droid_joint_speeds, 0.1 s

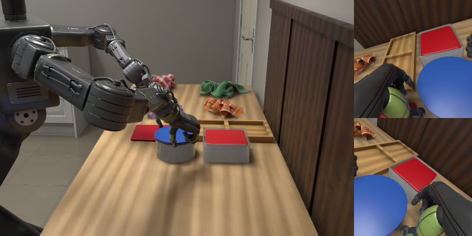R joints 65 73 -87 122 37 -49 82, 453 -261 83, 6 26 -96, 99 -16 2, 30, tips 15 16 124, 15 77 125, 6 43 74, -10 40 66, -21 39 59. L joints 85 12 -107 99 41 -59 103, 475 -98 85, -3 -26 -96, -99 15 -1, 29, tips 15 -16 124, 15 -76 125, 6 -43 74, -9 -40 66, -21 -39 59. Torso joints 429. Base. Camera -47 -1216 591, 41 83 -37, 90 -44 0

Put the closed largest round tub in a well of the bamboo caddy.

[-0.05, -0.04, -0.01, -0.05, -0.07, 0.04, 0.03, 0.66, 0.000, 0.000, 0.000, 0.000, 0.000, 0.000, 0.000, 0.000, 0.000, 0.000, 0.000, 0.000, 0.000, 0.000, 0.000, -0.06, -0.04, -0.02, -0.07, -0.06, 0.02, 0.01, 0.67, 0.000, 0.000, 0.000, 0.000, 0.000, 0.000, 0.000, 0.000, 0.000, 0.000, 0.000, 0.000, 0.000, 0.000, 0.000, 0.000, 0.000, 0.000, 0.00]
